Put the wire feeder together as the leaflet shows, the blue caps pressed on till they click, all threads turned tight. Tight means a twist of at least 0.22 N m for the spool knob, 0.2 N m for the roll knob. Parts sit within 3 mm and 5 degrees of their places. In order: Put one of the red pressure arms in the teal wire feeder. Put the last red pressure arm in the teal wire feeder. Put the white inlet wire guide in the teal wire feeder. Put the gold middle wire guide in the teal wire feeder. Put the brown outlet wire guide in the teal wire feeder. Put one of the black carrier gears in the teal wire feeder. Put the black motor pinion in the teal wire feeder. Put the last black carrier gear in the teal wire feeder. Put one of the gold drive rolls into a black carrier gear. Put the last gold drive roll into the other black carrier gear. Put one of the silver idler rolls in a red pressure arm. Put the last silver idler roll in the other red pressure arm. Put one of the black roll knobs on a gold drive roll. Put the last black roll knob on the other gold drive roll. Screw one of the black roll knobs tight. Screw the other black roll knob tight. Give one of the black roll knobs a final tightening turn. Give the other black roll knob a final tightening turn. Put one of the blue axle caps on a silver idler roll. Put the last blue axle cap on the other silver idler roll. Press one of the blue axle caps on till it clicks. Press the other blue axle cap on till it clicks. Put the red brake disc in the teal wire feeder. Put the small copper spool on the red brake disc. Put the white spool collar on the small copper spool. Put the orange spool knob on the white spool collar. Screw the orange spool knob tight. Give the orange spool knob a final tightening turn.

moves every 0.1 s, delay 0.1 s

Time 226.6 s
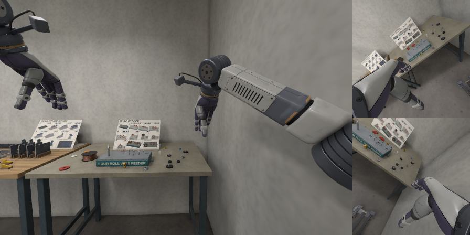C504 R519521371500600500499500600096t515488623i521606624m504606625r487607622l472604602e571519300 L402498344500600500501500400096t515512623i521394624m504394625r487393622l472396602e389509265 E499504

hold
R500498500 L500498500
R500494500e500494500 L500494500e500494500
R500488500e501488500 L500488500e499488500
R500482500e501481500 L500482500e498481499
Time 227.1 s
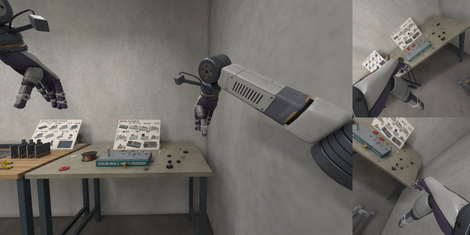C504 R519521371500600500499500600096t515488623i521606624m504606625r487607622l472604602e570518300 L402498344500600500501500400096t515512623i521394624m504394625r487393622l472396602e389509265 E499504

R500477500e500477500 L500476500e501477500
R500471500e497474499 L500471500e504473502
R500470500e496474499 L501470500e505473502
R500473500e498475499 L500474500e503475501
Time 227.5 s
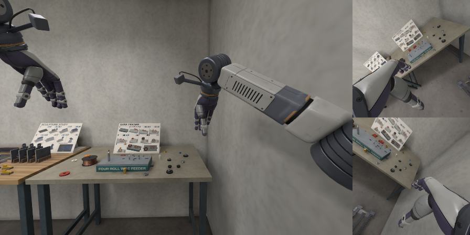C504 R519520371500600500499500600096t515488623i521606624m504606625r487607622l472604602e570518300 L402496344500600500501500400096t515512623i521394624m504394625r487393622l472396602e390508266 E499504

R500476500e500477500 L500477500e501477500
R500478500e501478500 L499479500e498478499
R500478500e501478500 L500478500e499478500
R500478500e500477500 L500477500e500477500
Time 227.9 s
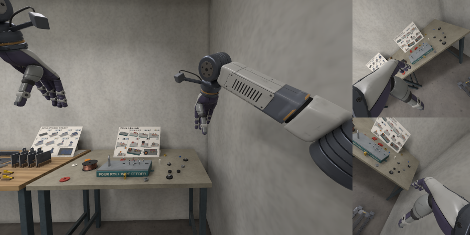C504 R519519371500600500499500600096t515488623i521606624m504606625r487607622l472604602e569519300 L401496344500600500501500400096t515512623i521394624m504394625r487393622l472396602e390509266 E499504

R500478500e501477500 L500477500e500477500
R500478500e501477500 L500478500e499477500
R500478500e501477500 L500478500e499478500
R500476500e499477500 L500476500e501477500
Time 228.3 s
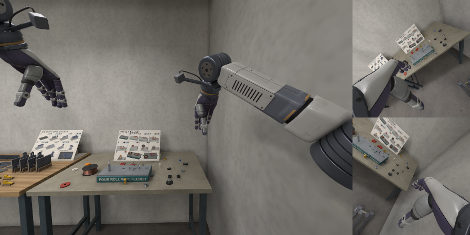C504 R519520371500600500499500600096t515488623i521606624m504606625r487607622l472604602e570518300 L402496344500600500501500400096t515512623i521394624m504394625r487393622l472396602e390508266 E499504

R500476500e499477500 L500477500e500477500
R500477500e500477500 L500478500e500477500
R500478500e500477500 L500478500e499478500
R500478500e501478500 L500478500e499478500
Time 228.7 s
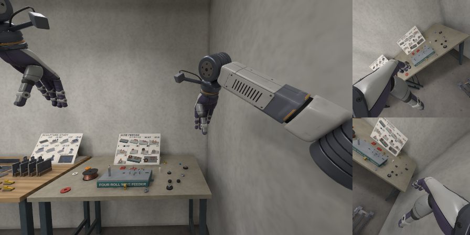C504 R519519371500600500499500600096t515488623i521606624m504606625r487607622l472604602e569518299 L402496344500600500501500400096t515512623i521394624m504394625r487393622l472396602e390508266 E499504

R500479500e502478501 L500479500e498478499
R500484500e505480501 L500484500e494480497
R500490500e504486501 L500489500e495487498
R500496500 Le497494499
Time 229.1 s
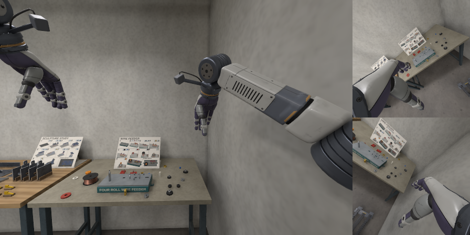C504 R519521371500600500499500600096t515488623i521606624m504606625r487607622l472604602e571519300 L402498344500600500501500400096t515512623i521394624m504394625r487393622l472396602e389509265 E499504

hold
hold
hold
hold
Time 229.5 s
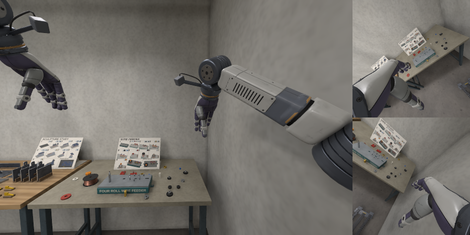C504 R519521371500600500499500600096t515488623i521606624m504606625r487607622l472604602e571519300 L402498344500600500501500400096t515512623i521394624m504394625r487393622l472396602e388509265 E499504

hold
B501500503
B505500509
B509500517
B514500526
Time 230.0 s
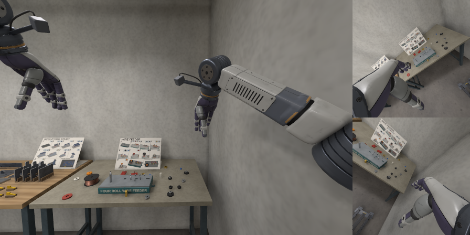C504 R519521371500600500499500600096t515488623i521606624m504606625r487607622l472604602e570519302 L402498344500600500501500400096t515512623i521394624m504394625r487393622l472396602e388509265 E499504

B519500535
B524499542
B528498549
B532496556
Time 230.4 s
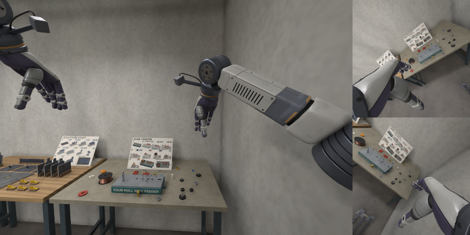C504 R519521371500600500499500600096t515488623i521606624m504606625r487607622l472604602e569519303 L402498344500600500501500400096t515512623i521394624m504394625r487393622l472396602e388509265 E499504

B535495562
B539493567
B542490572
B546487577
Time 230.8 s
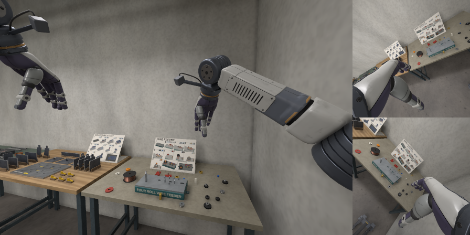C504 R519521371500600500499500600096t515488623i521606624m504606625r487607622l472604602e571519300 L402498344500600500501500400096t515512623i521394624m504394625r487393622l472396602e388509265 E499504

B547483580
B547480582
B547477584
B546473585
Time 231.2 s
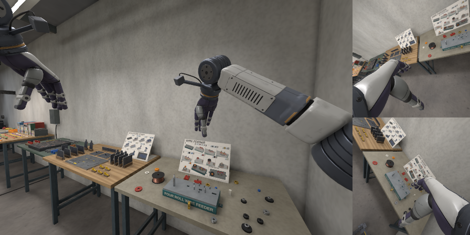C504 R519521371500600500499500600096t515488623i521606624m504606625r487607622l472604602e570519299 L402498344500600500501500400096t515512623i521394624m504394625r487393622l472396602e388509265 E499504

B544471584
B542469582
B538467581
B534466579
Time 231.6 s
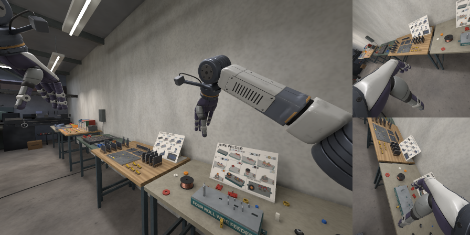C504 R519521371500600500499500600096t515488623i521606624m504606625r487607622l472604602e570519303 L402498344500600500501500400096t515512623i521394624m504394625r487393622l472396602e389509263 E499504

B531467576
B527468570
B522469565
B518472559
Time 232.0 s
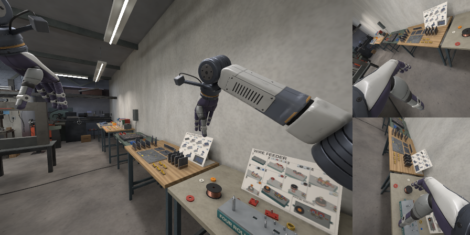C504 R519521371500600500499500600096t515488623i521606624m504606625r487607622l472604602e570519302 L402498344500600500501500400096t515512623i521394624m504394625r487393622l472396602e389509263 E499504

B515475553
B511478546
B508482538
B507486530
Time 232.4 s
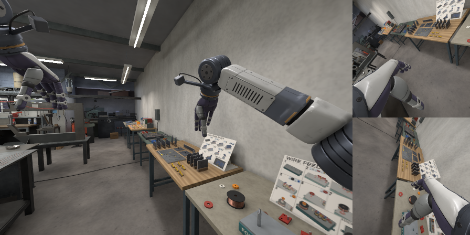C504 R519521371500600500499500600096t515488623i521606624m504606625r487607622l472604602e570519301 L402498344500600500501500400096t515512623i521394624m504394625r487393622l472396602e389509264 E499504

B505489523
B502493514
hold
hold
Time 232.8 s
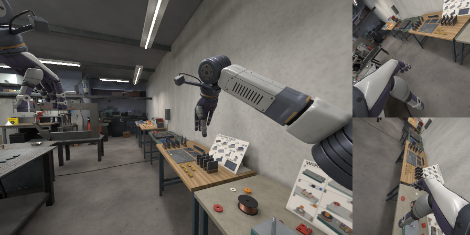C504 R519521371500600500499500600096t515488623i521606624m504606625r487607622l472604602e571519299 L402498344500600500501500400096t515512623i521394624m504394625r487393622l472396602e388509265 E499504

hold
hold
hold
hold
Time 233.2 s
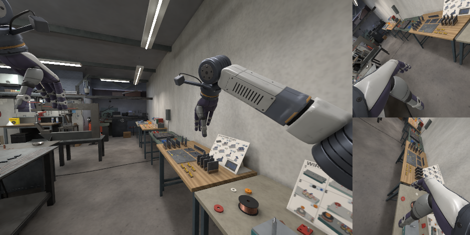C504 R519521371500600500499500600096t515488623i521606624m504606625r487607622l472604602e571519300 L402498344500600500501500400096t515512623i521394624m504394625r487393622l472396602e389509265 E499504

hold
hold
hold
E498501
E483511
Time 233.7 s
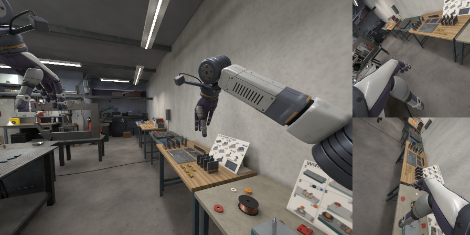C504 R519521371500600500499500600096t515488623i521606624m504606625r487607622l472604602e571519300 L402498344500600500501500400096t515512623i521394624m504394625r487393622l472396602e389509265 E499504

E455530
E420554
E389574
E370587
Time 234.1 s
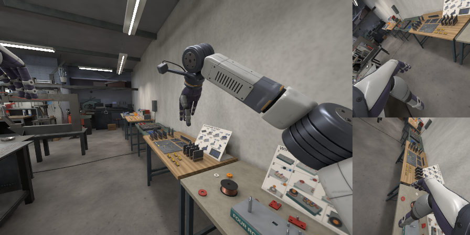C512 R489518373500600500478500598096t515488623i521606624m504606625r487607622l472604602e555516313 L380495322500600500522500402096t515512623i521394624m504394625r487393622l472396602e383506242 E487512

E364591
E375584
E399567
E436543
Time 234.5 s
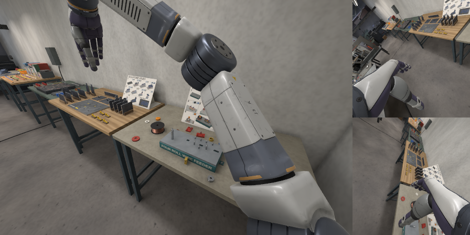C534 R414510349500600500430500571096t515488623i521606624m504606625r487607622l472604602e501508333 L348487248500600500570500429096t515512623i521394624m504394625r487393622l472396602e393498182 E455533

hold
hold
hold
hold
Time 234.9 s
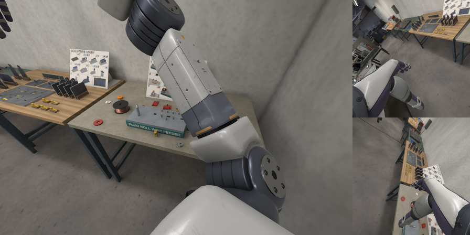C540 R396508335500600500419500559096t515488623i521606624m504606625r487607622l472604602e484505333 L347485225500600500581500441096t515512623i521394624m504394625r487393622l472396602e402496167 E446540

hold
hold
R508506509500502500500
R516512520500505500500
R528521535500509500500
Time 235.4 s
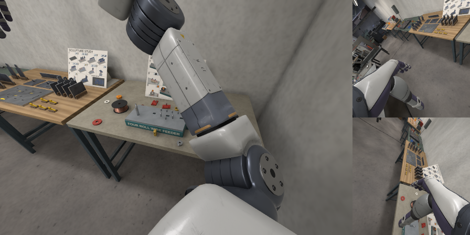C540 R397509337500600500420500560096t515488623i521606624m504606625r487607622l472604602e485506334 L347485224500600500581500441096t515512623i521394624m504394625r487393622l472396602e403496167 E445540

R535526544500512500500
R540530550500514500500e541518532
R541532550500516500500e542519528
R541533550500518500500e540520525
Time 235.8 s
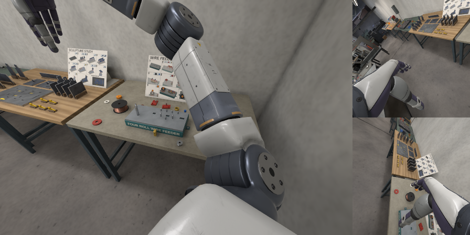C540 R413521356500600500433500574096t515488623i521606624m504606625r487607622l472604602e501514348 L347485224500600500581500441096t515512623i521394624m504394625r487393622l472396602e402496166 E445540

R541534549500519500500e537522522
R540535550500520500500e535521518
R540536550500520499500e534522515
R540537550500521499500e531521512
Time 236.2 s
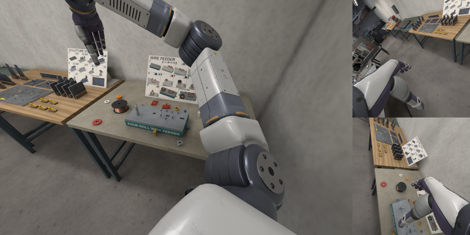C540 R429535375500600500455500589096t515488623i521606624m504606625r487607622l472604602e516523356 L347485224500600500581500441096t515512623i521394624m504394625r487393622l472396602e402496167 E445540

R540537548500522500500e530520510
R539538548500522500500
R538539547500522500500
R538541548500522499500
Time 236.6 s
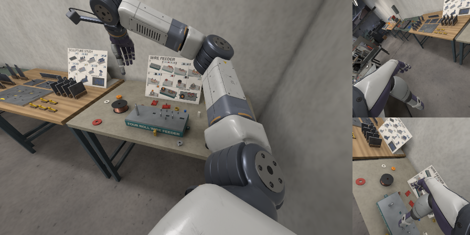C540 R443548392500600500479500598096t515488623i521606624m504606625r487607622l472604602e524529359 L347485224500600500581500441096t515512623i521394624m504394625r487393622l472396602e402496167 E445540

R538542547500522500500
R537543546500521500500e518517503
R537544545500521500500
R536547543500521500500
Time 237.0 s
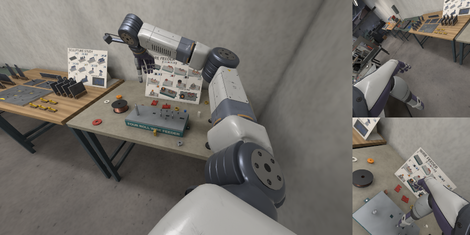C540 R460567412500600500512500599096t515488623i521606624m504606625r487607622l472604602e534538361 L347485224500600500581500441096t515512623i521394624m504394625r487393622l472396602e402496166 E446540

R534549542500520500500
R532552540500519499500
R530554538501517499500
R527557533501516500500e498514502
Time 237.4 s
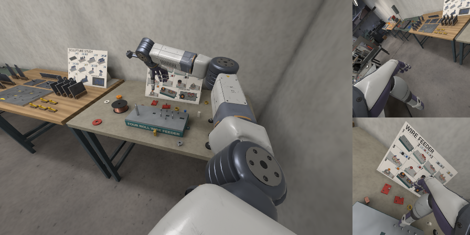C540 R472587427500600499537500593096t515488623i521606624m504606625r487607622l472604602e535546362 L347485224500600500581500441096t515512623i521394624m504394625r487393622l472396602e402496166 E445540

R522556527501514500500
R515548518500510500500
R509539510500507500500
R504526505
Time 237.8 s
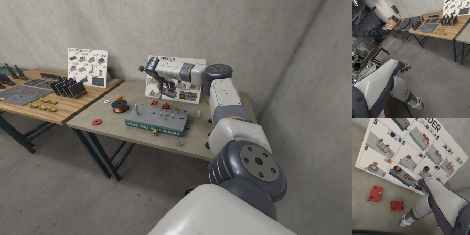C540 R479604435500600499550500587096t515488623i521606624m504606625r487607622l472604602e533550363 L347485224500600500581500441096t515512623i521394624m504394625r487393622l472396602e402496167 E445540

R501517502501502500500
R500509500
R500506500
hold
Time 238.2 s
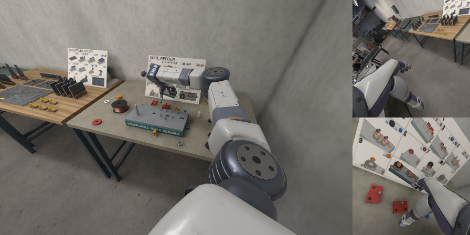C540 R480611436500600500553500585096t515488623i521606624m504606625r487607622l472604602e532553363 L347485224500600500581500441096t515512623i521394624m504394625r487393622l472396602e402496167 E445540

hold
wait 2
Ri499500500m500493500r500499500
Ri497500500m500467494r500480501l501492504
Ri495500500m501445473r501448487l503463506
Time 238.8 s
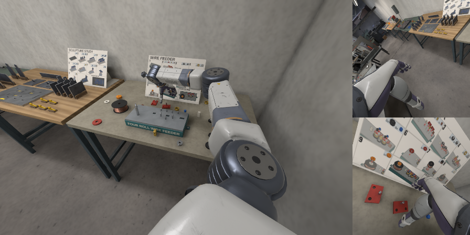C540 R480611436500600500553500585096t515488623i520606624m504601625r487605622l472604602e532553363 L347485224500600500581500441096t515512623i521394624m504394625r487393622l472396602e402496167 E445540

Ri495500500m502450457r502438457l507439486
Rm502473461r502459447l506448460
Rl504474456
Rm500498493r501499488l500497475
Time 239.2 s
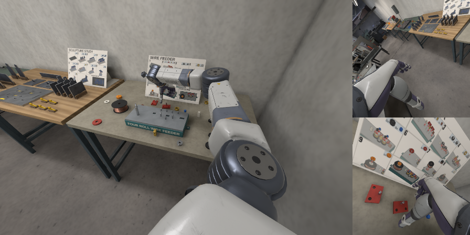C540 R480611436500600500553500585072t515488623i515605624m506544581r489540575l479539578e532553363 L347485224500600500581500441096t515512623i521394624m504394625r487393622l472396602e402496167 E445540

Rm500500495r501500498l501500492
Rr500501497l501500498
Rl500500496
Rr500500498l500500498
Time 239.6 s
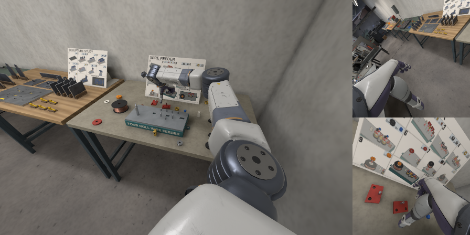C540 R480611436500600500553500585072t515488623i515605624m506544575r490540568l479538563e532553363 L347485224500600500581500441096t515512623i521394624m504394625r487393622l472396602e402496167 E445540

Rr500500499l500500498
Rl500500499
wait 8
R499503500t500504501i500492501
R499506499t500512502i500483502
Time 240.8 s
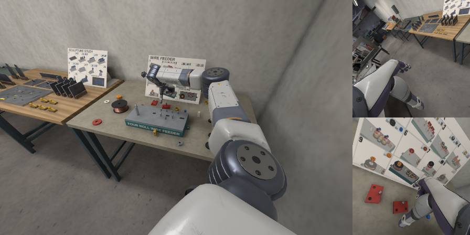C540 R480611436500600500553500585070t515489623i515603624m506544575r490540566l479539560e532553363 L347485224500600500581500441096t515512623i521394624m504394625r487393622l472396602e402496167 E445540

R499508499t500512501i500484501
R500508500t500512500i500487500
R500507500t500510500i500488500
R500507500t500511500i500488500
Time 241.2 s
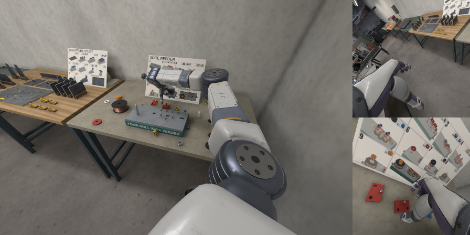C540 R480615436500600500553500585044t515504625i515583625m506544575r490540566l479539560e532554363 L347485224500600500581500441096t515512623i521394624m504394625r487393622l472396602e402496167 E445540

R499508500t500512500i500488500
R499508500t500510500i500488500
R500508500t500510500i500488500
R500507500t500509500i500495500
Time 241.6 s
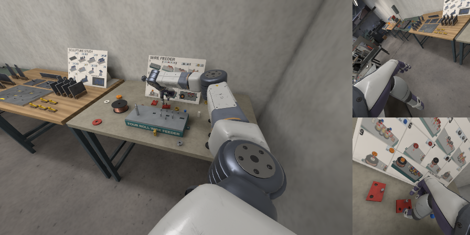C540 R479618436500600500552500585023t515517625i515568626m506544574r490540566l479539560e531555363 L347485224500600500581500441096t515512623i521394624m504394625r487393622l472396602e402496167 E445540

R501508500t500510500i500495500
R500508500t500504500i500498500
R500508500t501514496i503482495m500500498r500500499l500501498
R499506500t500505500i500499500m500500499r500499500l500500499
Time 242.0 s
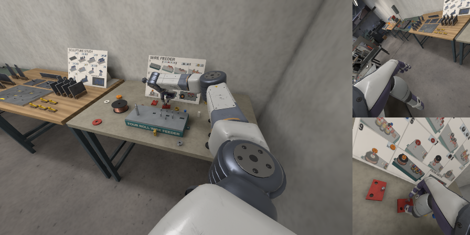C540 R479621436500600500552500585009t515528624i516560625m506544574r490540566l478539560e531556363 L347485224500600500581500441096t515512623i521394624m504394625r487393622l472396602e402496167 E445540

R500504500t501516495i502486495m500500499r500500499
Rt503530487i505475486m500500497r500500497l501500498
Rt499496501i498507501m500500501r500500501l501500501
Rt499492503i498512503
